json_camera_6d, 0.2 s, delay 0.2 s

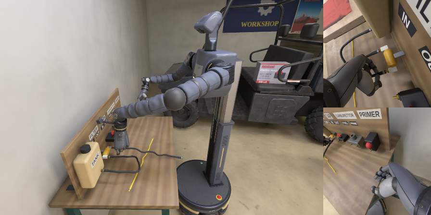R -136 -24 1304, 47 84 -27, -87 49 0, 21, tips 15 29 124, 21 65 125, 4 65 125, -12 65 122, -27 68 110. L -241 234 886, -16 59 79, -16 -81 57, 0, tips 17 -36 107, 19 -55 109, 7 -45 62, -10 -43 56, -23 -42 51. Base. Camera 655, -2 -90 -44
{"right": {"position": [-0.136, -0.024, 1.304], "rotation": [-0.135, -0.237, -0.962, -0.872, 0.489, 0.002], "gripper": 0.021, "thumb": [0.015, 0.029, 0.124], "index": [0.021, 0.065, 0.125], "middle": [0.004, 0.065, 0.125], "ring": [-0.012, 0.065, 0.122], "little": [-0.027, 0.068, 0.110]}, "left": {"position": [-0.241, 0.234, 0.886], "rotation": [-0.975, 0.032, -0.222, -0.156, -0.810, 0.566], "gripper": 0.000, "thumb": [0.017, -0.036, 0.107], "index": [0.019, -0.055, 0.109], "middle": [0.007, -0.045, 0.062], "ring": [-0.010, -0.043, 0.056], "little": [-0.023, -0.042, 0.051]}, "base": [0.000, 0.000, 0.000]}

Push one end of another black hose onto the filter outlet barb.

{"right": {"position": [-0.138, -0.023, 1.304], "rotation": [-0.137, -0.237, -0.962, -0.871, 0.491, 0.002], "gripper": 0.021, "thumb": [0.015, 0.029, 0.125], "index": [0.021, 0.065, 0.126], "middle": [0.004, 0.064, 0.125], "ring": [-0.012, 0.066, 0.122], "little": [-0.027, 0.067, 0.110]}, "left": {"position": [-0.260, 0.231, 0.889], "rotation": [-0.974, 0.026, -0.225, -0.152, -0.811, 0.564], "gripper": 0.000, "thumb": [0.022, -0.064, 0.086], "index": [0.026, -0.028, 0.086], "middle": [0.007, -0.045, 0.062], "ring": [-0.010, -0.043, 0.056], "little": [-0.022, -0.042, 0.051]}, "base": [0.000, 0.000, 0.000]}
